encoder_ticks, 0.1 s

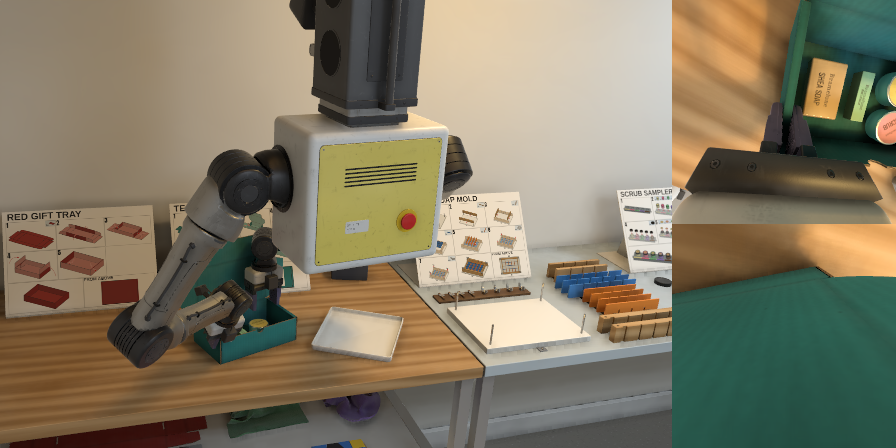R joints 47 10 -80 78 48 -81 54, 467 17 96, 1 1 -100, 21 -98 -1, 65. L joints 7 34 -54 109 -4 -74 72, 375 182 58, 49 10 -87, 20 -98 0, 9. Torso joints 747. Base. Camera -1192 662 985, 83 -43 -34, -44 -90 5
2581,2163,1140,2931,2595,1122,2664,65,2123,2433,1434,3292,2007,1203,2869,9,747,0,0,2048

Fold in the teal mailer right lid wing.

2580,2273,1160,3062,2611,1153,2598,25,2123,2433,1434,3293,2007,1201,2868,6,747,0,0,2048
